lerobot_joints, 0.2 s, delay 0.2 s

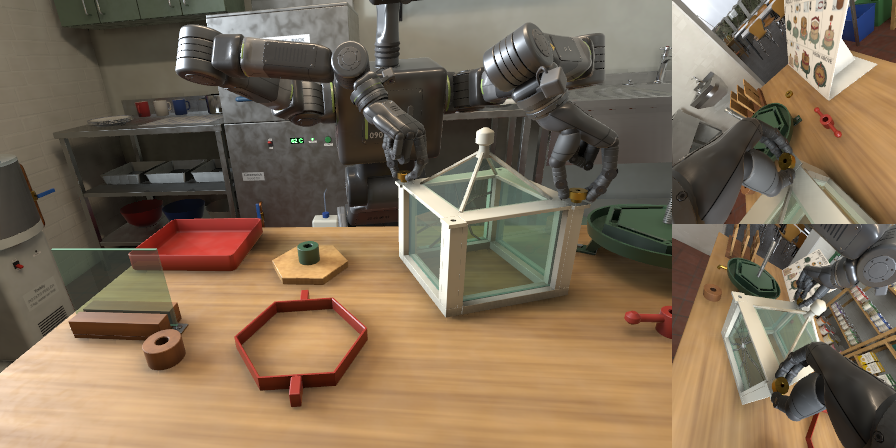R joints 130 39 -106 121 -91 51 -140, 439 -38 186, 0 0 -100, 68 73 0, 19, tips 16 30 124, 24 63 126, 6 63 125, -10 43 56, -22 42 51. L joints 113 19 -94 70 70 -115 120, 613 192 184, 0 0 -100, -21 -98 0, 18, tips 13 -30 124, 23 -63 125, 5 -63 125, -10 -43 56, -22 -41 51. Torso joints 176. Base. Camera 1163 -196 399, -92 3 -39, 6 100 -7
{"right_j1.pos": 130.3, "right_j2.pos": 38.8, "right_j3.pos": -105.8, "right_j4.pos": 121.1, "right_j5.pos": -91.0, "right_j6.pos": 51.1, "right_j7.pos": -140.0, "right_grip.pos": 19, "right_thumb_x.pos": 15.9, "right_thumb_y.pos": 29.6, "right_thumb_z.pos": 123.9, "right_index_x.pos": 23.9, "right_index_y.pos": 63.3, "right_index_z.pos": 125.6, "right_middle_x.pos": 5.5, "right_middle_y.pos": 63.0, "right_middle_z.pos": 125.0, "right_ring_x.pos": -9.9, "right_ring_y.pos": 43.3, "right_ring_z.pos": 55.7, "right_little_x.pos": -21.8, "right_little_y.pos": 41.7, "right_little_z.pos": 50.8, "left_j1.pos": 112.7, "left_j2.pos": 19.4, "left_j3.pos": -94.4, "left_j4.pos": 69.8, "left_j5.pos": 69.9, "left_j6.pos": -115.5, "left_j7.pos": 120.0, "left_grip.pos": 19, "left_thumb_x.pos": 13.2, "left_thumb_y.pos": -30.2, "left_thumb_z.pos": 123.9, "left_index_x.pos": 23.5, "left_index_y.pos": -63.4, "left_index_z.pos": 125.1, "left_middle_x.pos": 5.4, "left_middle_y.pos": -63.0, "left_middle_z.pos": 125.1, "left_ring_x.pos": -10.4, "left_ring_y.pos": -42.8, "left_ring_z.pos": 55.9, "left_little_x.pos": -21.8, "left_little_y.pos": -41.4, "left_little_z.pos": 51.2, "t1.pos": 176.4, "forward.pos": 0.0, "left.pos": 0.0, "turn_left.pos": 0.0}

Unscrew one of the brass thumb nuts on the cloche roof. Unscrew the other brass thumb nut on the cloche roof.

{"right_j1.pos": 127.4, "right_j2.pos": 40.4, "right_j3.pos": -103.8, "right_j4.pos": 118.2, "right_j5.pos": -82.9, "right_j6.pos": 49.4, "right_j7.pos": -157.8, "right_grip.pos": 4, "right_thumb_x.pos": 16.1, "right_thumb_y.pos": 49.7, "right_thumb_z.pos": 117.9, "right_index_x.pos": 22.0, "right_index_y.pos": 52.5, "right_index_z.pos": 121.7, "right_middle_x.pos": 5.5, "right_middle_y.pos": 53.0, "right_middle_z.pos": 121.0, "right_ring_x.pos": -10.0, "right_ring_y.pos": 43.6, "right_ring_z.pos": 55.6, "right_little_x.pos": -21.5, "right_little_y.pos": 41.7, "right_little_z.pos": 50.8, "left_j1.pos": 116.4, "left_j2.pos": 14.0, "left_j3.pos": -103.5, "left_j4.pos": 60.2, "left_j5.pos": 80.9, "left_j6.pos": -115.7, "left_j7.pos": 129.4, "left_grip.pos": 3, "left_thumb_x.pos": 19.3, "left_thumb_y.pos": -52.3, "left_thumb_z.pos": 115.9, "left_index_x.pos": 21.5, "left_index_y.pos": -50.5, "left_index_z.pos": 121.2, "left_middle_x.pos": 5.4, "left_middle_y.pos": -50.9, "left_middle_z.pos": 120.0, "left_ring_x.pos": -10.6, "left_ring_y.pos": -43.2, "left_ring_z.pos": 55.6, "left_little_x.pos": -21.1, "left_little_y.pos": -40.5, "left_little_z.pos": 51.9, "t1.pos": 176.9, "forward.pos": -0.1, "left.pos": -0.1, "turn_left.pos": 0.0}
